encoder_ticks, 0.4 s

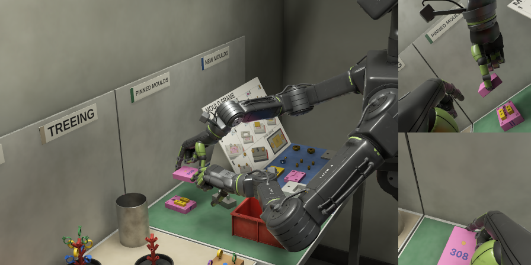R joints 59 22 -67 87 31 -70 91, 600 -31 126, 10 42 -90, 93 -36 -7, 48, tips 15 7 125, 15 95 127, 7 45 62, -10 43 56, -22 42 51. L joints 47 40 -84 111 -32 -53 93, 528 61 116, 64 -21 -74, -70 23 -67, 52, tips 15 -1 124, 15 -92 125, 7 -43 74, -10 -40 66, -21 -39 60. Torso joints 467. Base. Camera 125 1388 847, 27 -89 -37, -96 -28 -4
2724,2303,1281,3037,2402,1255,3089,48,15,7,125,15,95,127,7,45,62,-10,43,56,-22,42,51,2578,2502,1093,3306,1679,1444,3109,52,15,-1,124,15,-92,125,7,-43,74,-10,-40,66,-21,-39,60,467,0,0,2048

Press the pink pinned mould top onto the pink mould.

2701,2217,1208,2908,2225,1303,3111,33,18,38,121,16,65,128,7,45,62,-11,43,56,-21,42,51,2639,2491,1031,3252,1765,1450,2990,52,15,0,124,15,-92,125,7,-44,74,-10,-40,65,-21,-39,59,466,0,0,2048
